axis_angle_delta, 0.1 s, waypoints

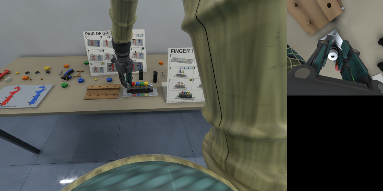R 665 -81 77, 0 1 -100, 42 -91 -1, 24. Base. Head -17 46. Camera 127 -23 511, 67 -20 -72, -29 -96 0

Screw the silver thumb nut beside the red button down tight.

position: -0.5 0.5 0.0; rotation: -0.01 -0.03 1.00 20.0; gripper: 2.9
base: 0.0 0.0 0.0
head: 0.8 0.0
